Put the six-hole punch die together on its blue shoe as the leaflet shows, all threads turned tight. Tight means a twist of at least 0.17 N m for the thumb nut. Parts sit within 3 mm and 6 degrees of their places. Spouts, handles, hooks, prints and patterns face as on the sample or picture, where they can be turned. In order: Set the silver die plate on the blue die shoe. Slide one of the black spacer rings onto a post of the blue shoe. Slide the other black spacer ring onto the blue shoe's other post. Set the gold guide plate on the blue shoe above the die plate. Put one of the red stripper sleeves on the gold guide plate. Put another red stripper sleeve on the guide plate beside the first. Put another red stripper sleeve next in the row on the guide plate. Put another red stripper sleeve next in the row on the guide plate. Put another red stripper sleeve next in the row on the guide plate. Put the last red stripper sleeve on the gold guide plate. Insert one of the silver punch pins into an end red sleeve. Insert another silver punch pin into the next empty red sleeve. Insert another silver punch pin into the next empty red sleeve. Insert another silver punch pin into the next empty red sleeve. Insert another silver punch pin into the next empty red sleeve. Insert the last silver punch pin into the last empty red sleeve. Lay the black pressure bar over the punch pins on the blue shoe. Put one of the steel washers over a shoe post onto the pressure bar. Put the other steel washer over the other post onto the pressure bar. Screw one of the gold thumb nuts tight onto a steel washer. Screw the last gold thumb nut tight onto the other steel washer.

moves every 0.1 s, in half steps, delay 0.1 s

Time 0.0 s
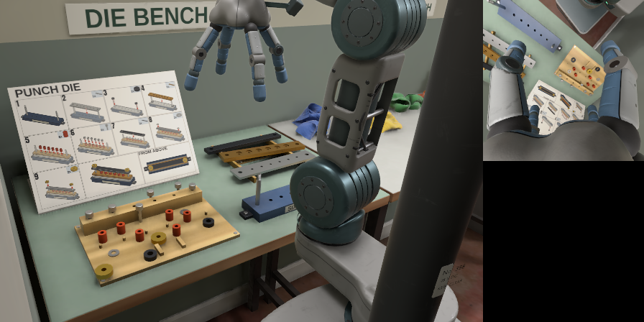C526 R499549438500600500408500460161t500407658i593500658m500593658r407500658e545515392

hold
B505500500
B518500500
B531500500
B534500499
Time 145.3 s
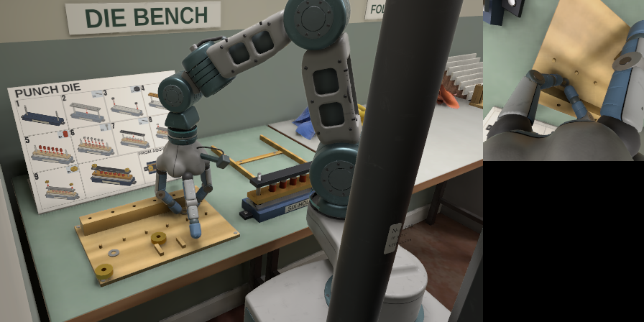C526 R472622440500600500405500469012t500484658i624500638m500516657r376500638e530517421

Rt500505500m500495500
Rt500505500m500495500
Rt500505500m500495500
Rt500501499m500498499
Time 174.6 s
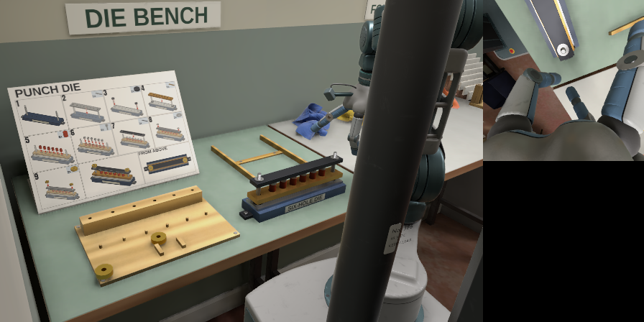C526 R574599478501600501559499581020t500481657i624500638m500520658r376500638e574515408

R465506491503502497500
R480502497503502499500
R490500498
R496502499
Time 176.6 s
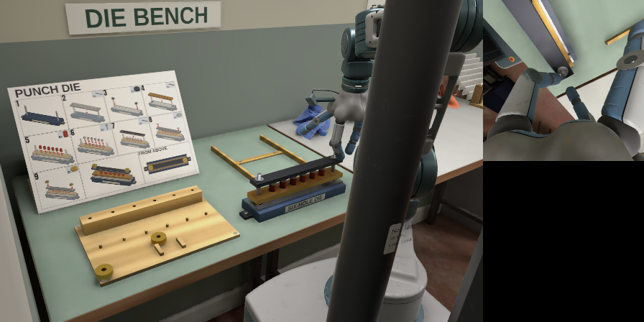C526 R567602476503600504568495573020t500481657i624500638m500520658r376500638e572515405

R500500500500504500500
R500500500500504500500
hold
R500500500502502501500
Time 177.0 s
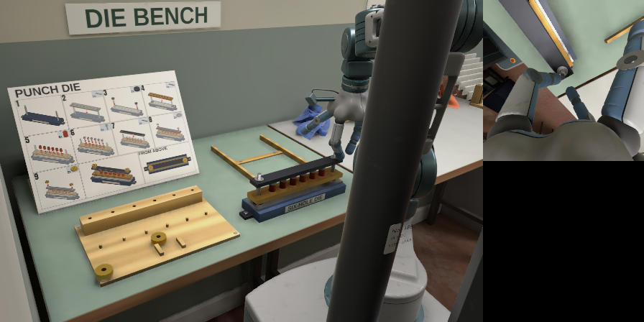C526 R567601476503600504570495571020t500481657i624500638m500520658r376500638e572515405

hold
hold
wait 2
R500500500500502500500
hold
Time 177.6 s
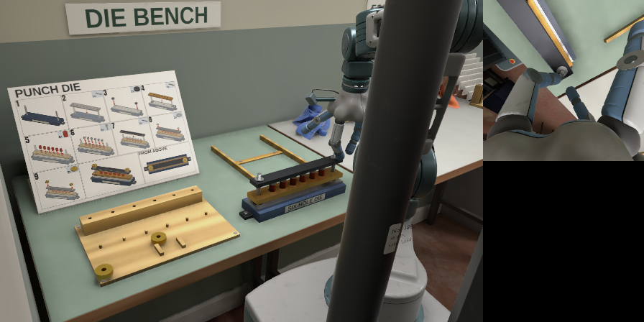C526 R567601476503600505570494571020t500481657i624500638m500520658r376500638e572515404

R500500500500502500500
hold
hold
hold
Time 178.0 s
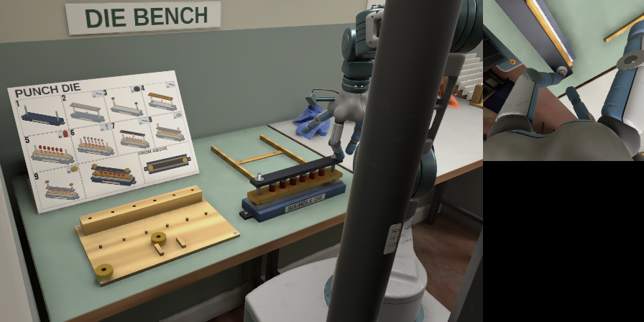C526 R567601476503600505571494570020t500481657i624500638m500520658r376500638e572515404

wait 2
R500500500500490500500
R500498500498482499500
R502494501498486499500
R510490502
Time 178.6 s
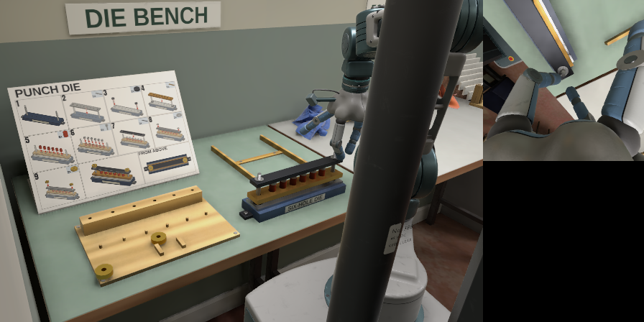C526 R567601476503600504566495575020t500481657i624500638m500520658r376500638e572515404

R528484504497498503500
R547480505494500504500
R549486505494500504500
R539494504495500502500
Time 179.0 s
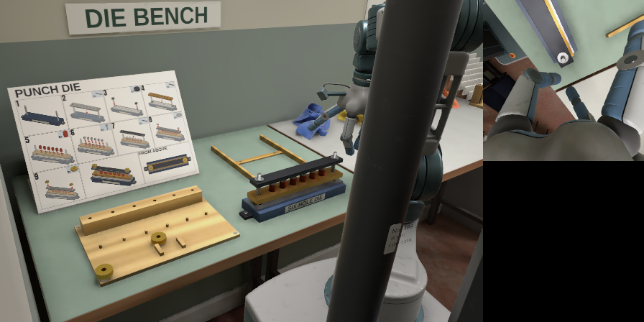C526 R573598477501600502565498576020t500481657i624500638m500520658r376500638e573515405

R523500502
R510502502
R502502501500500500500
hold
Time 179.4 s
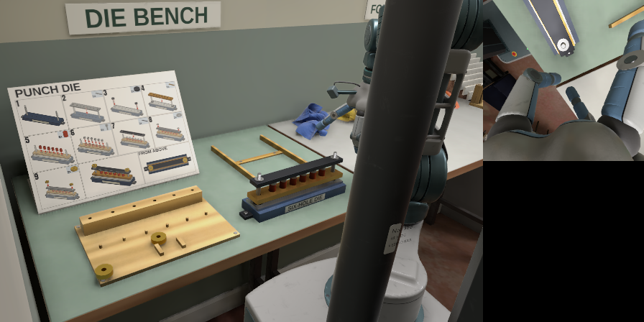C526 R578598477500600500565500576020t500481657i624500638m500520658r376500638e575515407

hold
hold
R500490500
R496480499500498500500
R481474495500486500500
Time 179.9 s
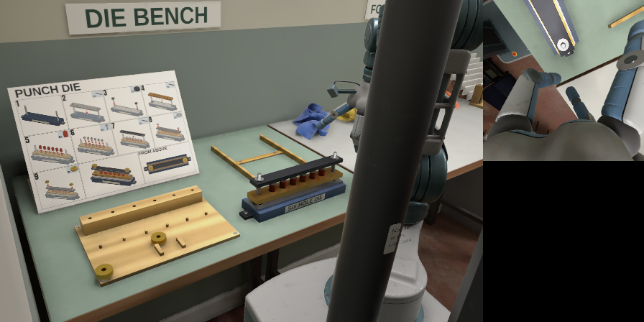C526 R578597477500600500564500576020t500481657i624500638m500520658r376500638e575515407

R459472489500470500500
R427476484500444500500
R398482475500420500500
R383490472500408500500
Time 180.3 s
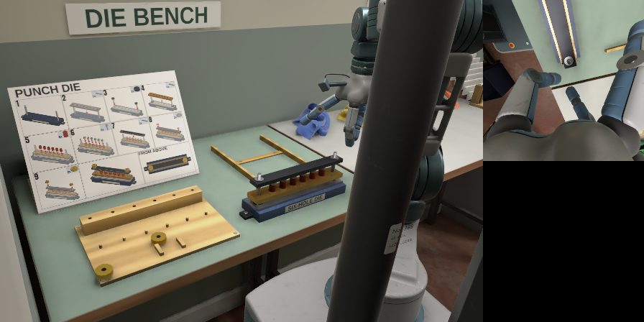C526 R567591475500600500539499592020t500481657i624500638m500520658r376500638e574515404

R379496470500406500500
R379502470497406501500
R376504472497406501500
R376506472499406502500
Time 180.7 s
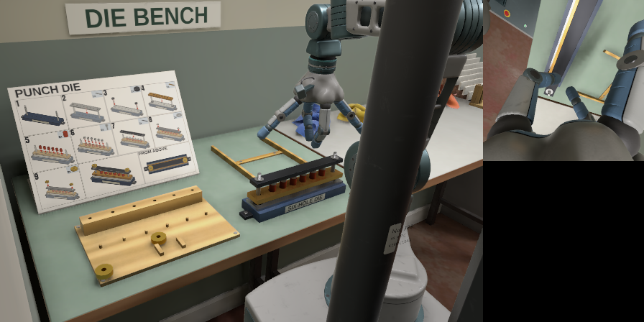C526 R541591468500600500472500596020t500481657i624500638m500520658r376500638e573516403

R379510470499406502500
R381514471499406502500
R386518473500412500500
R412524478500432500500
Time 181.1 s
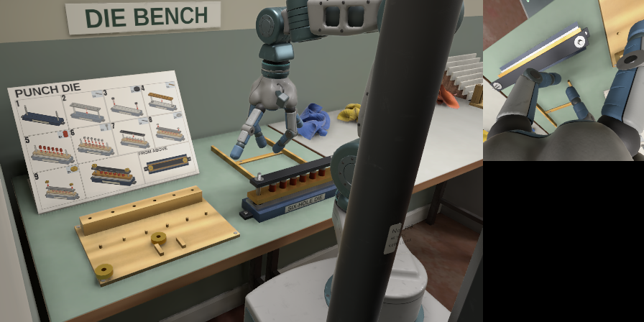C526 R516593462500600500417500556020t500481657i624500638m500520658r376500638e566515410

R440524484499454502500
R470520493499476502500
R490512498
hold
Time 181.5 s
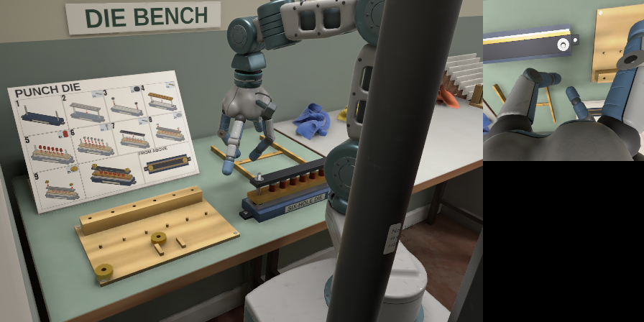C526 R504598460501600500404501529020t500481657i624500638m500520658r376500638e558515415

hold
R502500501
R502500501500500500500
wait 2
Rt500496502i499500501m500503501r501500501
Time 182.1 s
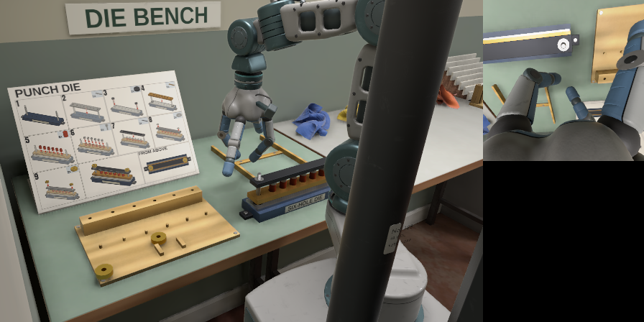C526 R505598460500600500404500529020t500481657i624500638m500520658r376500638e558515415

Rt500478506i492500507m500521506r508500506
Rt500454506i481500514m500548506r519500513
Rt500445501i474500517m500563500r526500516
Rt500450494i477500513m500553494r522500513
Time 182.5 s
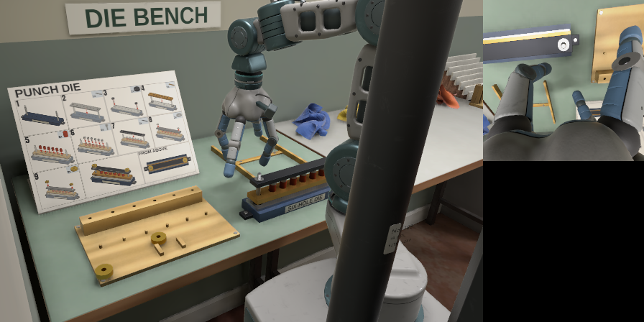C526 R505598460500600500404500530086t500446664i612500648m500551665r389500648e558515415

hold
Rr506500503
hold
hold
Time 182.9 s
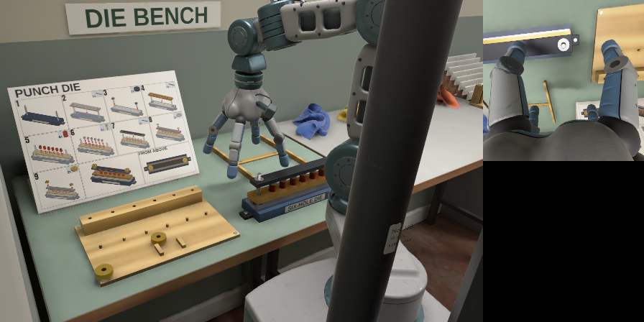C526 R505598460500600500404500530161t500407658i594500657m500592658r406500658e558515415

R500490500t500511500i488500500m500489500r512500500
R497480497r512500500
R488476487500502500500t500510499i489500499m500490499r511500499
R474476471500506500500t500510499i489500499m500491499r510500499
R450484445500512500500t500511500i488500500m500490500r511500500e492500497
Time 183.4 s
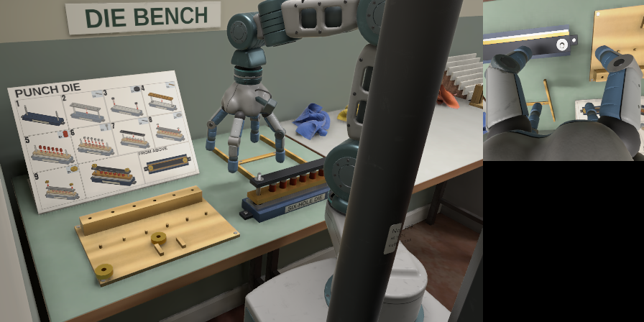C526 R504595459500600500405500530145t500419658i582500658m500582658r418500658e559515415

R429496421500516500500t500512500i488500500m500489500r512500500
R414508404500520500500t500512500i487500500m500489500r512500500
R407516398499520502500t500512500i488500500m500489500r512500500
R410522397499522502500t500512500i488500500m500489500r512500500
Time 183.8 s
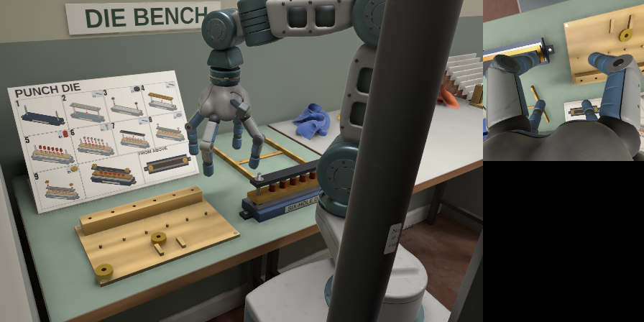C526 R490593444500600501409500541117t500433658i568500657m500570658r431500658e554515414

R411526399497522501500t500512500i488500500m500489500r512500500
R414532403498520499500t500512500i488500500m500489500r512500500
R420536411498518499500t500512500i488500500m500488500r512500500
R441538434499514502500t500512500i488500500m500488500r512500500
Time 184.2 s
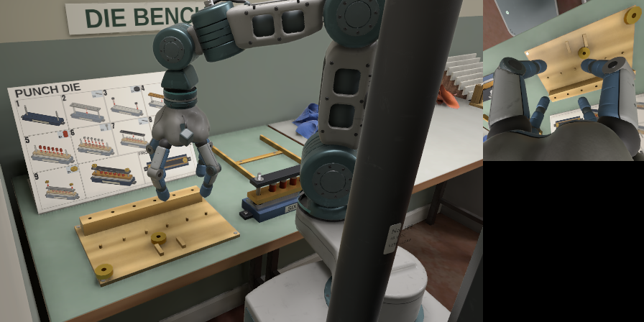C526 R472599423501600500416500555089t500449658i553500657m500556658r446500658e540515413

R462536458t500512500i488500500m500488500r512500500
R483524481499502502500t500512500i488500500m500487500r512500500
R496514494t500511500i488500500m500487500r513500500
Rt500506500i490500500m500487500r511500500
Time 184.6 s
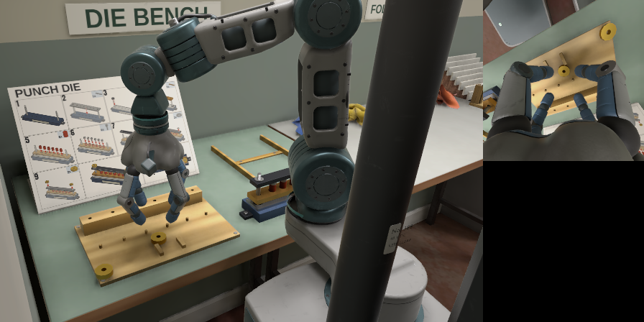C526 R462606413500600501420500560059t500465658i539500658m500542658r460500658e530515411

R501502503t500504500i495500500m500494500r506500500
Rt500501500i499500500r501500500
Rt500504499i495500498m500495498r505500498
Rt500500499i498500500m500497500r502500500
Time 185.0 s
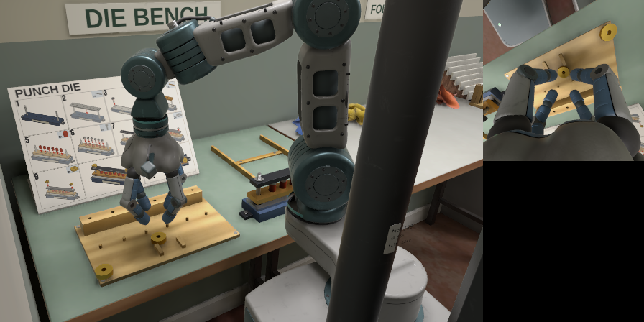C526 R463606413500600500420500560041t500471658i530500658m500532658r470500658e530515411

R500504500m500498500
R500510500t500499501
R502528501
R502554501
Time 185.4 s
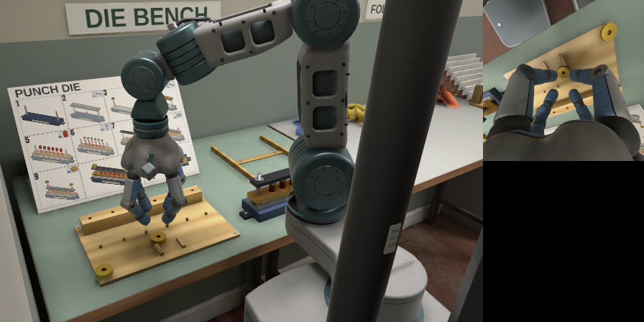C526 R462607413500600500420500560038t500472657i528500657m500529658r472500658e529515411

R500564500
R501556498
R501536498
R502520501
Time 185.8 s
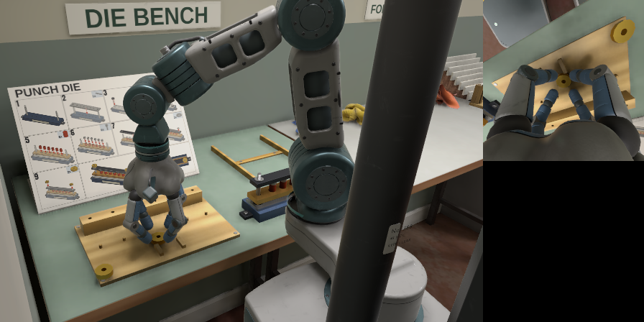C526 R463619413501600500420500560038t500472658i528500658m500529658r472500658e524516411

hold
R500502500
hold
hold
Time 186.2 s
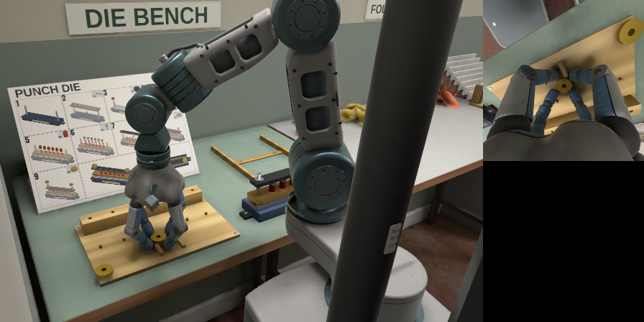C526 R463621413500600500420500560038t500472658i528500658m500529658r472500658e523516411

Rt500506500i495500500m500495500r505500500
hold
Rt500506500i495500500m500495500r506500500
Rt500506500i495500500m500495500r506500500
Rt500506500i499500500m500495500r506500500
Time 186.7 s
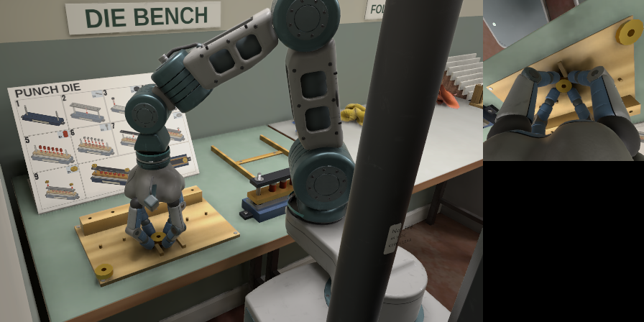C526 R463621412500600500420500560027t500478658i524500658m500524658r477500658e523516411

Rt500502499i497500499m500497499r503500499
R499502502t500505497i491500496m500491496r507500496
Rt500509495i486500494m500486493r512500493
R502496501t500510495i486500494m500485493r514500493
R502486501i487500494
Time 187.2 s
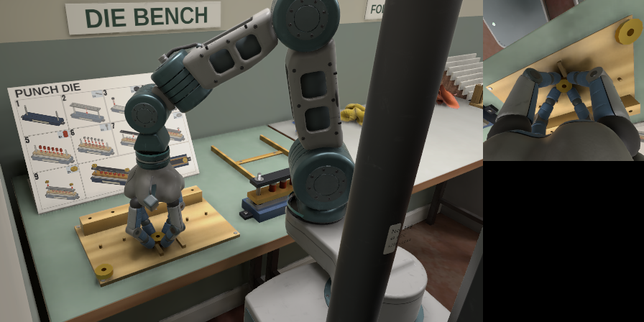C526 R463621413500600500420500560024t500480658i522500657m500523658r479500657e523516411

R504466501
R505446504500498500500
R524438515500490500500
R555442535500476500500
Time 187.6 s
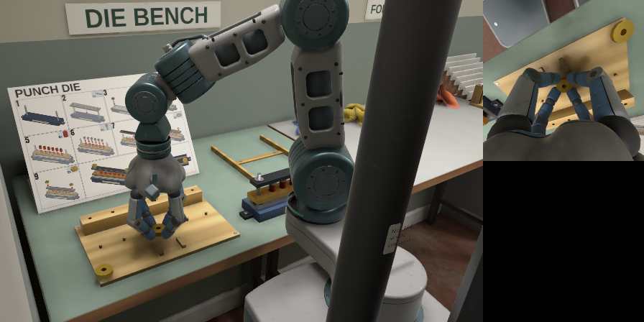C526 R463615413500600500420500560023t500480657i522500657m500522658r479500657e527515411

R584448554500464500500
R601454567500454500500
R610460572501450498500
R615466574499448497500
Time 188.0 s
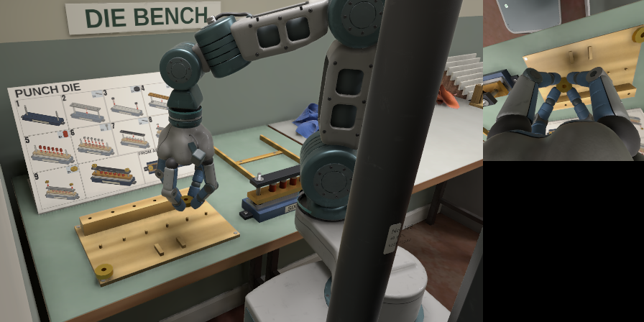C526 R478604423499600500408499539023t500480657i522500657m500522658r479500657e547515413

R617470575499448497500
R617472575501448498500
R617474575501448498500
R617478577501446498500
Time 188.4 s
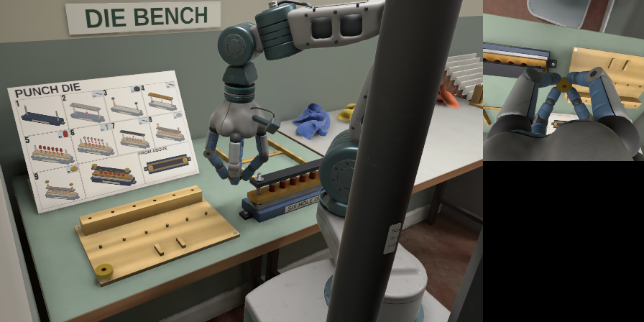C526 R503597438499600500400499503023t500480657i522500657m500522658r479500657e567516410

R617480577501446498500
R617482577503448499500
R619486578503448499500
R619490578501446498500
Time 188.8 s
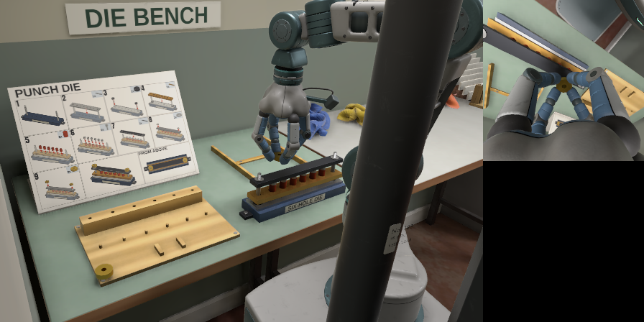C526 R527593454499600500406499465023t500480657i522500657m500522658r479500657e578516404

R617494577501448498500
R613502575503450499500
R596512563503458499500
R567524544503470499500
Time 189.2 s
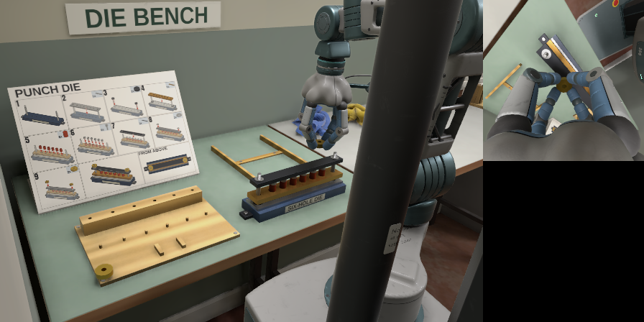C526 R551591470499600499426499433023t500480657i522500657m500522658r479500657e580515405

R537524526503482499500
R515518512
R503510503t500508496i488501494m500485492r513501494
hold
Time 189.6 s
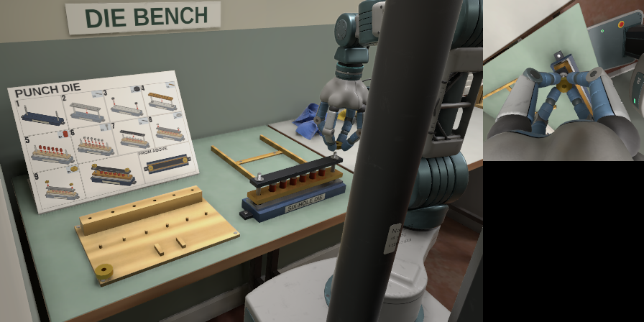C526 R561595476499600500437499422023t500480657i522500657m500522658r479500657e581515408

hold
hold
R499504502
R501508503
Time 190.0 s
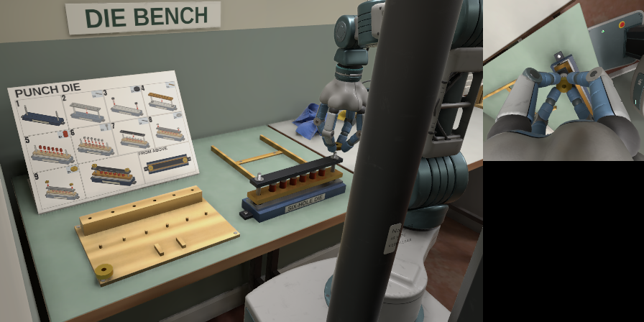C526 R561596476499600500437500422023t500480657i522500657m500522657r479500657e581515408

R502512501
R502512501
R500512500
R500510500
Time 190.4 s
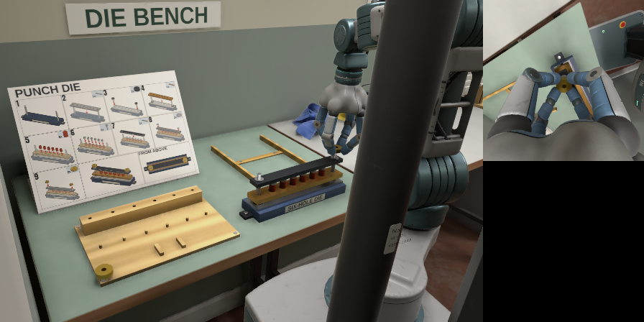C526 R561598476500600500437500423023t500480657i522500657m500522657r479500657e581515409

R500508500
R500506500
hold
hold
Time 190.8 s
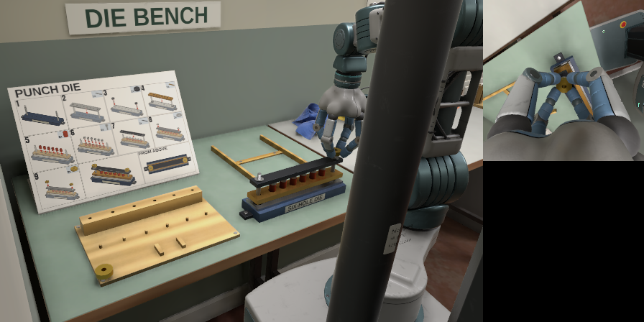C526 R561600476500600501437500422023t500480657i521500657m500522657r479500657e581515409

R500502500500506500500t500511495i485501493m500482491r516501492
R502502501500512500500i484501492m500481490r517501491
R502502501500522500500i484501492r517501491
R500502500500532500500i484501492r517501491
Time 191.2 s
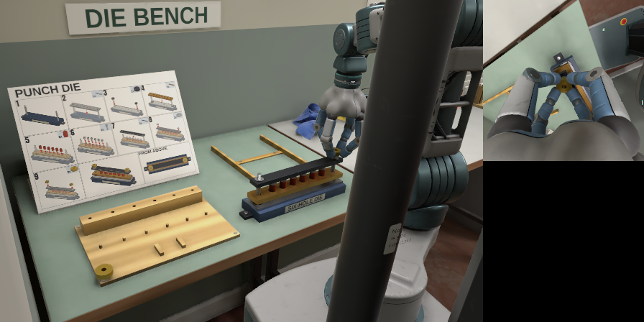C526 R561600476499600501433500426023t500480657i521500657m500522657r479500657e581515409

R500502500500550500500e501500503
R502502501498568499500
R503502499500588500500
R501502498500606500500
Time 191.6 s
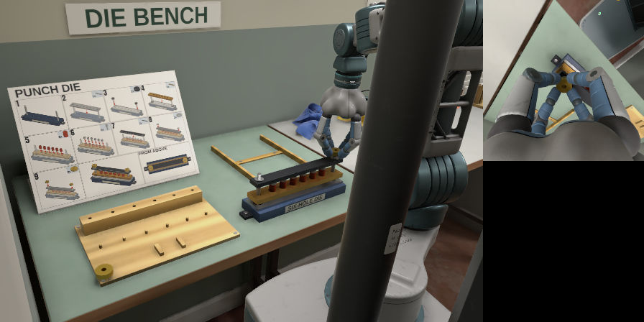C526 R561600476500600500409500458023t500480657i521500657m500522657r480500657e581514409

R501502498500616500500
R500502500497616501500
R500502500499616502500
R500502500500616500500
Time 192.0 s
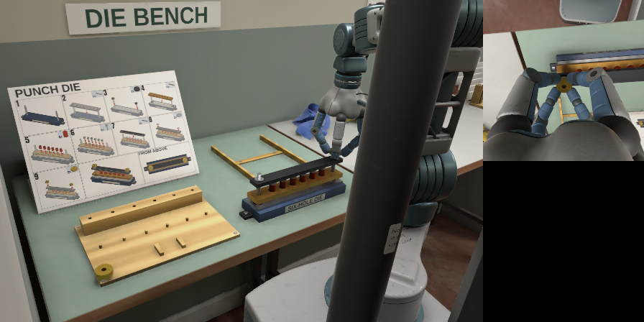C526 R561600476500600500407500538023t500480657i521500657m500522657r480500657e578514408

R498502499500616500500
R498502499500614500500
R498502499500614500500e486502497
R498502499499616502500
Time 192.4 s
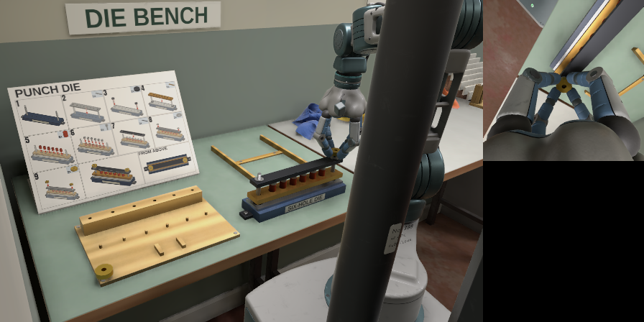C526 R561600475500600501466499594023t500480657i521500657m500522657r480500657e574515407

R500502500499616502500
R499502502500616500500
R499502502500616500500
R499502502500616500500
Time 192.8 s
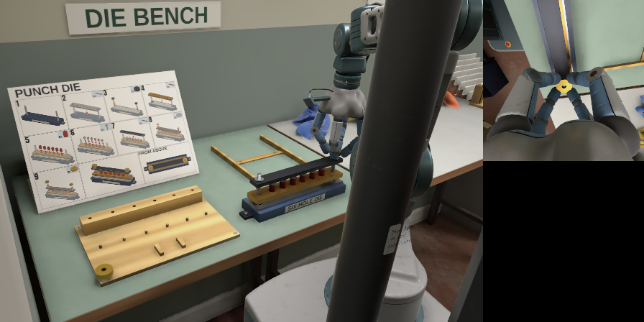C526 R561600475500600500547500588023t500480657i521500657m500522657r480500657e570515407

R499502502500614500500
R499502502500614500500
R499502502500616500500e475500499
R499502502500616500500
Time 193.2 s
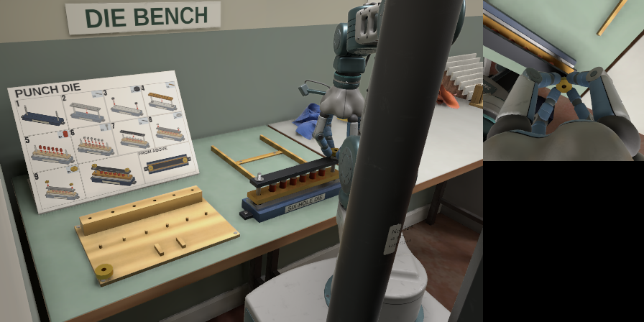C526 R560600476500600500597500525023t500480657i521500657m500522657r480500657e564515406

R501502503500616500500
R501502503500616500500
R501502503500616500500
R501502503500610500500
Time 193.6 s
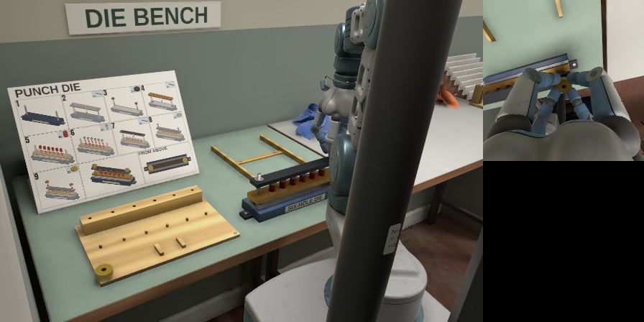C526 R560600476499600500583500445023t500480657i521500657m500522657r479500657e558515407

R501502503501582498500e485500501
R502502501501550498500
R502502501500522500500
R502502501500508500500i484501493m499481491r517501492
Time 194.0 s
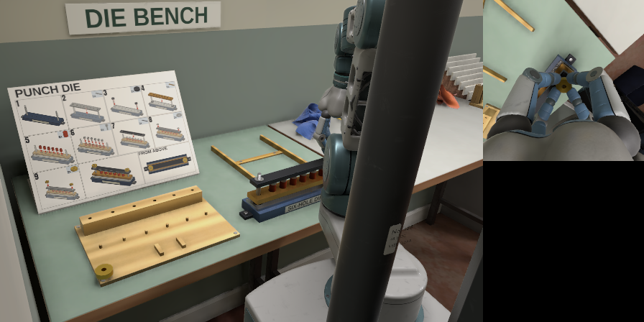C526 R560600476500600500545500411023t500480657i521500657m500522657r479500657e554515407

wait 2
R500500500
Ri484501493m499481491r517501492
Ri484501492m499481490r517501491
Ri484501492m499481490r517501491
R500500500500498500500t500507497i490501496m499488495r511501495
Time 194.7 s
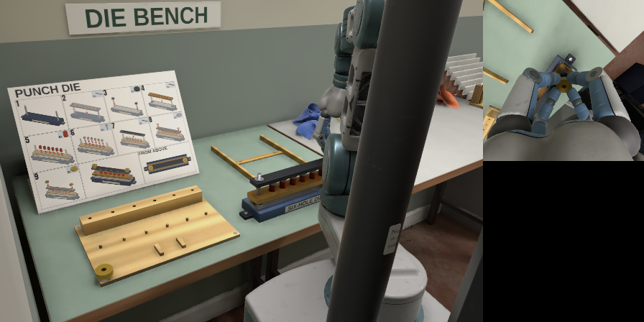C526 R560600476500600500543500410023t500480657i521500657m500522657r479500657e554515407

R502502501500492500500t500501499i498500499m500498499r502500499
R502502501500484500500t500498500i502500500m500502500r498500500
R502502501500476500500t500496500i504500500m500504500r496500500
R502502501500464500500t500496500i505500500m500504500r496500500
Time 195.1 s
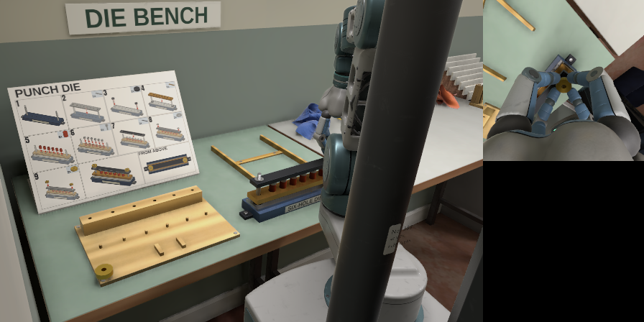C526 R561600476500600500550500414027t500478657i523500657m500524657r477500657e554515407

R500502500500446500500i503500500
R500500500500426500500t500497500m500501500
R500498500500406500500r499500500
R500498500500392500500i501500500r499500500
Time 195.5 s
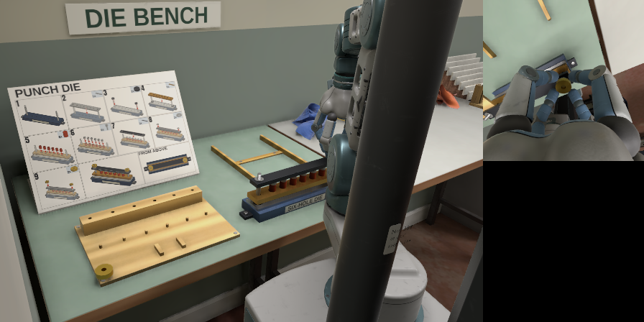C526 R561601476500600500582500443034t500474657i526500657m500527657r474500657e557515407

R500500500500386500500t500499500e534500500
R500500500500384500500
R500500500500384500500
R500500500500386500500
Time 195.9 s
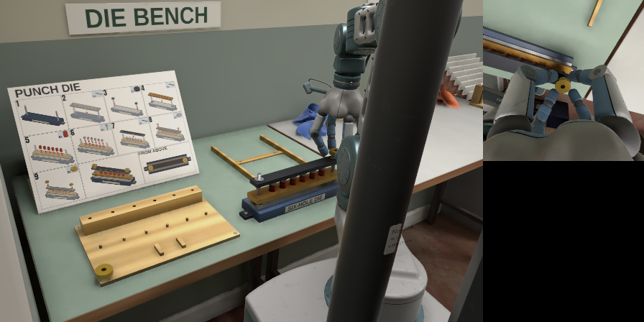C526 R561600476500600500598500522036t500473657i527500657m500527657r473500657e563515406

R500500500500386500500
R500500500500386500500
R500500500500384500500
R500500500500384500500
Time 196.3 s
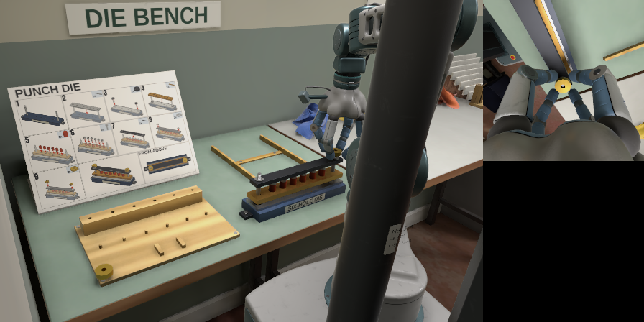C526 R561600476500600501549499587036t500473657i527500657m500527657r473500657e568515407

R500500500500386500500
R500500500500386500500e528498506
R500500500500384500500
R500500500500384500500
